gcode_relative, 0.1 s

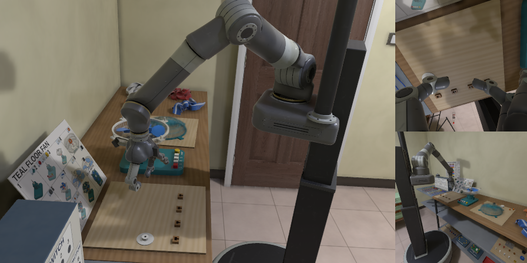R 466 370 140, -1 -8 -100, 3 -100 8, 46, tips 0 -36 158, 30 125 157, 0 33 160, -30 125 157. Base. Camera -50 1240 805, 32 -85 -42, -93 -37 6

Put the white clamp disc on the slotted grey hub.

G91 G1 X-7.7 Y11.7 Z-4.5 A0.3 B0.1 C2.8 S46.7
